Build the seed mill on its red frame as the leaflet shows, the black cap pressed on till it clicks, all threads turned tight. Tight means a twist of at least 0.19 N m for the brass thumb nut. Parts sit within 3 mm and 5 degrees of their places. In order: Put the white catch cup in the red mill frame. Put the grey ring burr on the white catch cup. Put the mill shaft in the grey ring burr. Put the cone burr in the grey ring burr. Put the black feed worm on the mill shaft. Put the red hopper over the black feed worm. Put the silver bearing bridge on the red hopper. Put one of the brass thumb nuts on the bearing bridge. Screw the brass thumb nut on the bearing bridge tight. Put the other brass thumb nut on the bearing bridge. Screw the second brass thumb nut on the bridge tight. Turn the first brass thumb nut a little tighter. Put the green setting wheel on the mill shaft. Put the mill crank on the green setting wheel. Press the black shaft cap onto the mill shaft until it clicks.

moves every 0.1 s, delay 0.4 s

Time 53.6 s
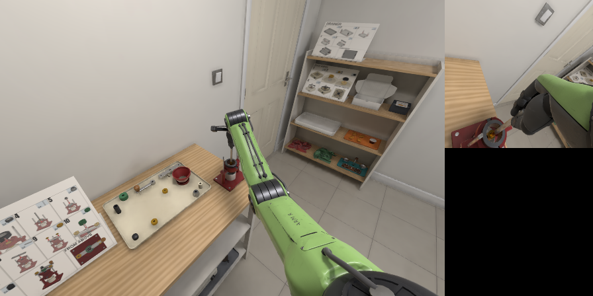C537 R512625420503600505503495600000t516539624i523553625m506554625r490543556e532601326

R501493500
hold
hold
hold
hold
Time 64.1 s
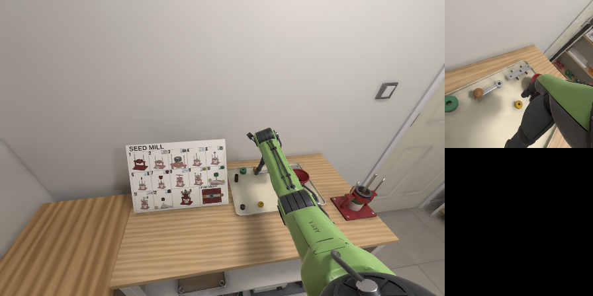C537 R552650404481598492585520549072t515488623i515606624m506544574r490540566e551606321

R539505492502518498500t500509499i500490499
R538505489502518497500t500511500i500489500
R536506487501517497500t500512500i500488500
R535506486501517497500t500502500i500498500
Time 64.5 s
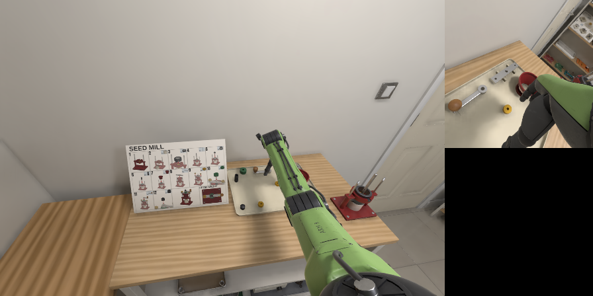C537 R564652402483598498593517534054t515500625i515594626m506544574r490540566e556606320

R532505486501517497500t500505500i500494500m500500499r500501499
R530505484501517496500t500502500m500500501r500500501
R526505482501518496500m500500501r500500501
R523506481501518496500t500504500m500500501
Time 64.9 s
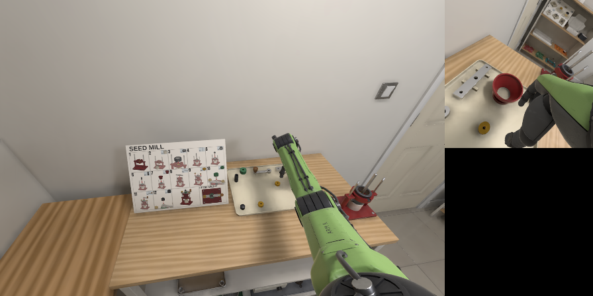C537 R580654398487599504599513509034t515513625i515580625m506544574r490540566e562605319

R519506481500517497500i500496500m500500499
R515506480500517497500t501507499i501492499m500500497r500500498
R508507480500516496500t500501500i500501500m500500499r500500499
R502509481499513496500i500503500m500500501r501500500
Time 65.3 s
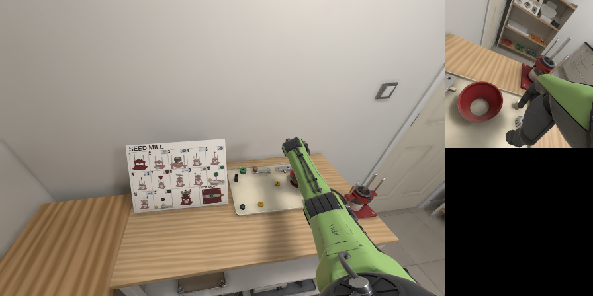C537 R593657392494599509598508482030t515515625i515576625m506543575r490540566e567604317

R500513484499507497500r500500501
R500516489499501498500
R501515494500497499500
R501511498500495499500
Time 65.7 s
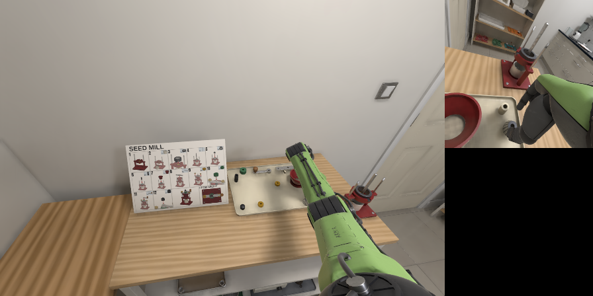C537 R599660384501600510591503459024t515519624i515573625m506543573r490540565e569605315

R500506500500496500500
hold
hold
hold
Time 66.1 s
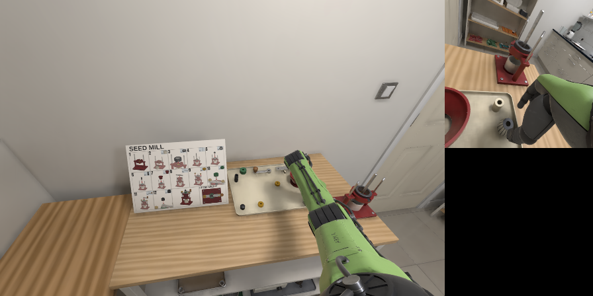C537 R599666380504599509591500458027t515518625i515576625m506543574r490540566e570609312

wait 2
R499503500500497500500
R499507501500494500500
R499508501500493500500
R500508501500492500500
